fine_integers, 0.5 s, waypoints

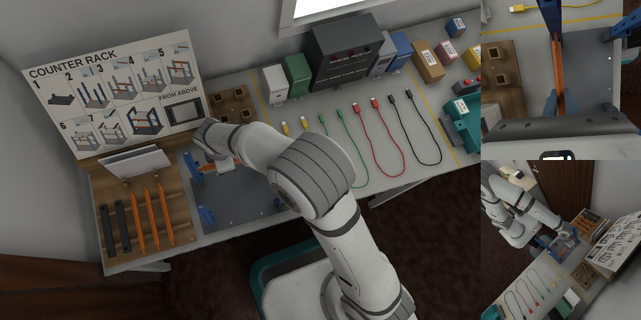R 520 168 926, 0 -14 -99, -100 9 -1, 13. Camera 206 235 1894, 30 -10 -95, -35 -94 -1
52037,16764,92605,20521,-22435,1515,1305

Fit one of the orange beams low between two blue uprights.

51653,16952,91971,20820,-22172,1534,0
